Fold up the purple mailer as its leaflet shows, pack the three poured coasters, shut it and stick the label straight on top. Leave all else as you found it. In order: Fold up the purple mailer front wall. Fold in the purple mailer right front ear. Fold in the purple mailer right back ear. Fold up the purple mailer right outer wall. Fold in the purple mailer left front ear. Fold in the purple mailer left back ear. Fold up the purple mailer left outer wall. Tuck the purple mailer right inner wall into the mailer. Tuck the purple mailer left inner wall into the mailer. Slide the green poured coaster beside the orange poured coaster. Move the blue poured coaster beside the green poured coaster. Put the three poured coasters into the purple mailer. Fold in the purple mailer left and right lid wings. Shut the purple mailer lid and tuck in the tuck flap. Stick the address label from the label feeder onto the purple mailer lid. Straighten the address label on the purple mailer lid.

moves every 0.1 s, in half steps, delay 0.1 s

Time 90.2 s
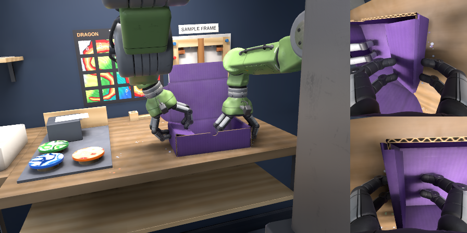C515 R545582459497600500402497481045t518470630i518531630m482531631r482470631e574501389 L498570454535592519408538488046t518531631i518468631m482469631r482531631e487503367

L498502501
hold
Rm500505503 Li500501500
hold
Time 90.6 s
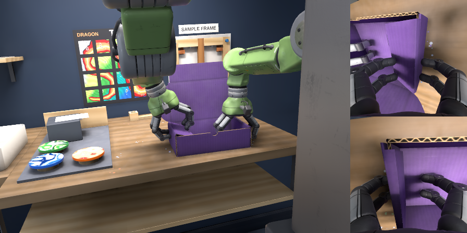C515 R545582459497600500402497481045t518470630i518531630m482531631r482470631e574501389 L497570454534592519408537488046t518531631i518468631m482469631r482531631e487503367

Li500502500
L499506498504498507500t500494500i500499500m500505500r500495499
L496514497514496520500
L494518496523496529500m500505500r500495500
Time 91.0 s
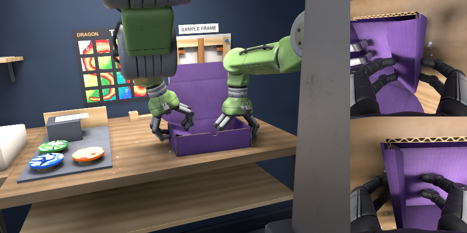C515 R545582459497600500402497481045t518470630i518531630m482531631r482470631e574501389 L497571454528593523406532488043t518527631i518467631m482472631r482528630e489505364

L495516498528496529500t500502500m500505500r500495500
L495514503528494526500m500505500r500495500
Ri500508504m500505502 L496512504528492524500m500505500r500495500
L495512503528492524500m500505500r500501500
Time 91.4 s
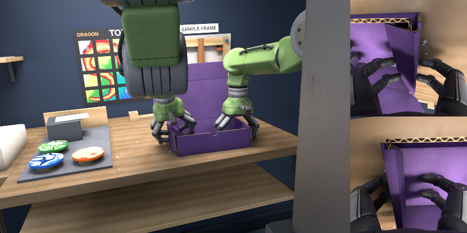C515 R545582459497600500402497481045t518470630i518531630m482531631r482470631e574501389 L495574455509590542402515488046t518528631i518466631m482477631r482523631e492510352

Rm500504502 L493510504528490524500t500497499i500507498m500505498r500496498
L491510504527488523500t500491497i500514495m500512494r500489495
Ri500507505m500504503 L490508503528488522500t500494498i500509497m500507496r500493497
L493506504523490520500t500496499i500507498m500507497r500494498
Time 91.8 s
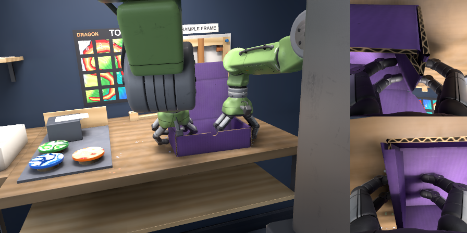C515 R545582459497600500402497481045t518470630i518531630m482531630r482470631e573501389 L493576456490581558402501482031t518522628i518475628m482483628r482516627e494514344

L495506503512492514500t500498500i500505500m500506499r500496500
Rm500503503 L495506503503494510500t500497500i500506499m500507498r500495499
L493506504500496504500t500497499i500506499m500507498
Lt500497499i500506498m500507498r500494498
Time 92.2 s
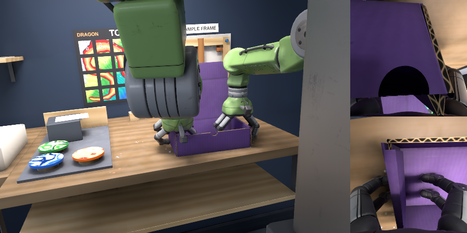C515 R545582459497600500402497482046t518470630i518531631m482531631r482470631e573501389 L493576457482576562403494478027t518519628i518477628m482484628r482515628e495515343

L495504498i500507498m500508497
Ri500506504 Lt500498500i500507498m500509497r500493497
Lt500498499i500508497m500510496r500492496
Rm500502502 Li500509496
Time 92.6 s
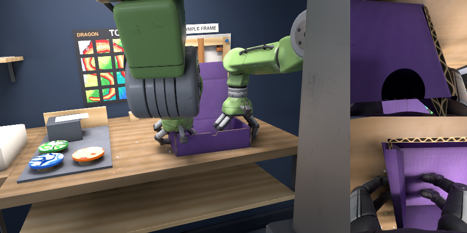C515 R545582459497600500402497481046t518470630i518531631m482531631r482470631e573501389 L493576457482576562403495478023t518517628i518478628m482485628r482515628e495515343

Lt500498499m500511495r500491496
Ri500505505 Li500510495r500490495
Lt500498499m500512494
Lt500498499i500511495m500513494r500489495
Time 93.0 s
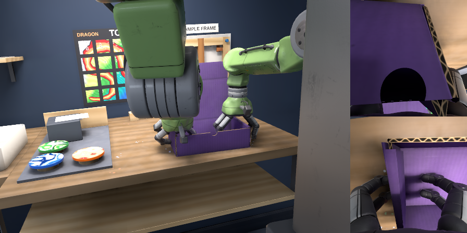C515 R545582459497600500402497481045t518470630i518531631m482531631r482470631e573501389 L493576457482576562403495478021t518516627i518479628m482485628r482514628e495515343

Rm500502502 Lt500497499m500513493r500488494
Li500512495m500514493
Rm500502502 Lt500497498i500512494m500515492r500487493
Lt500497498i500513493m500515491
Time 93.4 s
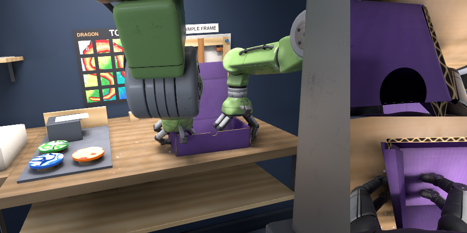C515 R545582459497600500402497481045t518470630i518531631m482531631r482470631e573501389 L493576457482576562403495478018t518515627i518481628m482486628r482514628e495515343

Lt500496498m500515491r500486492
Lm500515491r500485492
Lt500496498r500485491
Lt500496498i500509496m500515491r500484491
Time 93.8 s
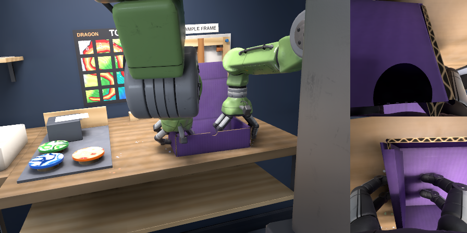C515 R545582459497600500402497481045t518470630i518531631m482531631r482470631e573501389 L492576456482576562403495478013t518514626i518485626m482488627r482513627e495515342

Lm500516490r500484490
Lt500496498r500484490
Lt500495497i500509496m500517489r500483489
Ri500506504
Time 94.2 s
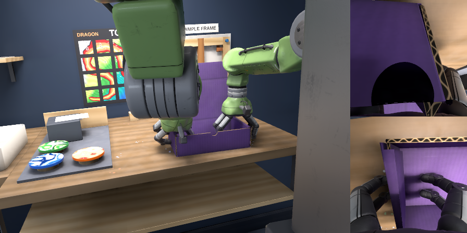C515 R545582459497600500402497481045t518470630i518530631m482531631r482470631e573501389 L492576456482577562403495478010t518513626i518486625m482489627r482512627e495515343

Lt500495497i500509496m500518488r500482488
Lt500495497
Lm500518487r500481487
Lt500494497i500508496m500519487
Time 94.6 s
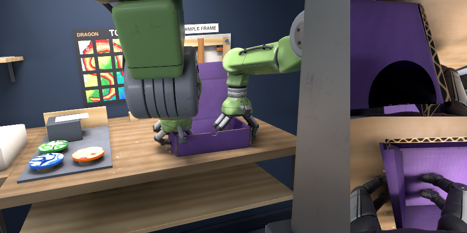C515 R545582459497600500402497481045t518470630i518530630m482531631r482470631e573501389 L492577456482577562403495478007t518512625i518488625m482489627r482512626e495515343

Lt500494496i500509496m500519486r500480486
Lt500494496m500520486
Rm500502502 Lr500480486
L502502499
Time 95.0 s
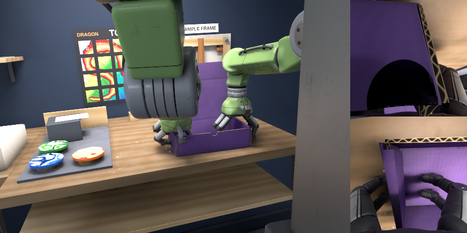C515 R545582459497600500402497481045t518470630i518530630m482530631r482470631e573501389 L492577456482577562403495478006t518511625i518489625m482490627r482511626e495515343

L502508499503500501500
L501516502507500501500
Ri500507505 L501522502513498503500
L500526500515498504500
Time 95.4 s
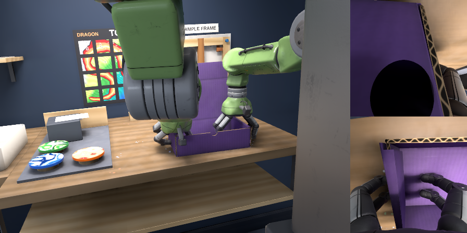C515 R545582459497600500402497482045t518470630i518530630m482530631r482470631e573501389 L492577457481573566403495477006t518511625i518490625m482490627r482511626e495515342

L500526500513500503500i500507497
Ri500507504 L499530498510500502500i500510492m500519486r500481487
hold
L497530495i500510493
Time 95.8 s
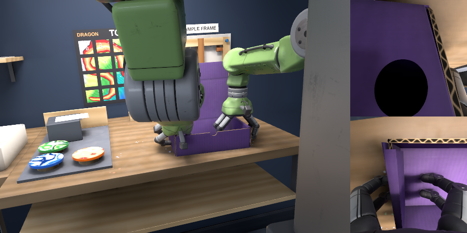C515 R545582459497600500402497482045t518470630i518531630m482530631r482470631e573501389 L492578458479570568403494476006t518513625i518491624m482490626r482512627e495516342

Li500509494m500518487
Rm500503501 Li500509495r500480486
L496528496509502500500i500508496m500517489r500481488
Lt500497499i500504499m500508496r500491496
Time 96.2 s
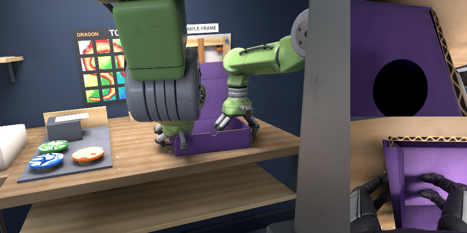C515 R545582458497600500402497481046t518470630i518532630m482531630r482470631e573501389 L492578458479570569403494476006t518513625i518491623m482491626r482512627e495516342

Ri500505504 Lt500501500i500500501m500501500r500499500
Li500499500m500499500r500501500
Ri500504505 Lt500501500i500498500m500498500r500501500
Rm500501502 Lt500501499i500496500m500497500r500501499
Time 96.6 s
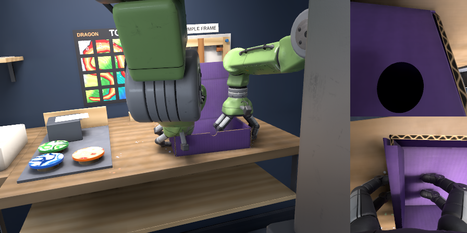C515 R545582458497600500402497481047t518470630i518533630m482531630r482470631e573501389 L492578458478569569403494475008t518515626i518491623m482490626r482514628e496516342

Ri500503505 Lt500503500i500494501m500496500r500502499
Lt500511504i500484506m500487503r500511502
Ri500503505 Lt500516505i500476508m500483504r500518503
Ri500502505 L493520495504504500500t500513505i500472508m500485503r500514502
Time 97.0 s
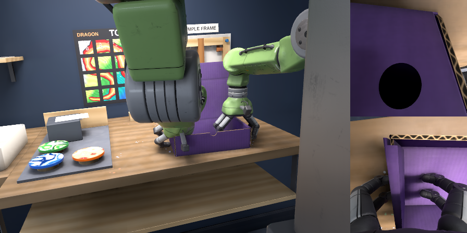C515 R545582458497600500402497481046t518470630i518532631m482531631r482470631e573501389 L492578458479569569403495475025t518525629i518485623m482480628r482523629e495516341

Ri500502504 Lt500506503i500471508m500490502r500507501
Rm500501501 Li500472508
Li500475508r500500501
Ri500502504 Lt500499499i500477508
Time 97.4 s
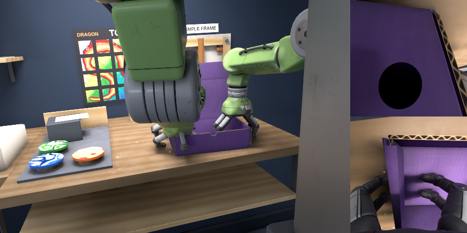C515 R545582458497600500402497481046t518470630i518532631m482530631r482470631e573501389 L492578458479569570403495476046t518531632i518470626m482470630r482530630e495516341

Li500478509
L496514496498502501500
Ri500502504 L496498496491502500500i500479510
L496474496479506490500
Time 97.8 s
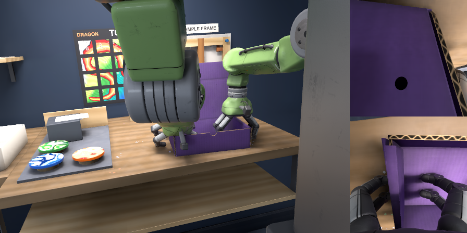C515 R545582458497600500402497481045t518470630i518531630m482530631r482470631e573501389 L492577457480571567403495476053t518531631i518462631m482470630r482531631e495516341

Ri500502504 L499450494468512480500i500487505
L498440492459514476500i500507499
Rm500503502 L495452485454512474500i500518496
L488470481450508476500i500521494
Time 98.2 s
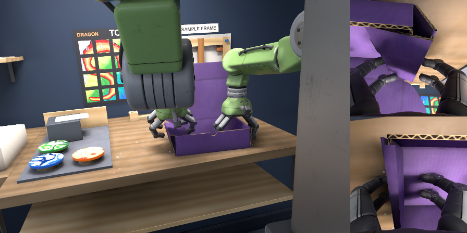C515 R545582458497600500402497481045t518470630i518531630m482530630r482470631e573501389 L492568454498589546402506484057t518531631i518457635m482470630r482531631e493510348

L484482481449506478500t500499500i500512500m500504499r500496498
L480492478446504480500t500492498i500515500m500510498r500488496
L479496475446504480500t500486495i500522496m500514496r500481492
L484496481462504485500i500524492m500513496
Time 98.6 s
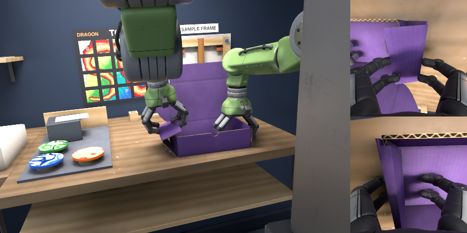C515 R545582459497600500402497481044t518470630i518530630m482531630r482470631e573501389 L488565449514598511403516482039t518525629i518470636m482482625r482521627e489501366

L493498490481502494500t500505501i500500494m500487506r500510504
L500500496i500493494m500477510r500516506
Ri500504505 Li500486497m500475509
Li500494500m500482504
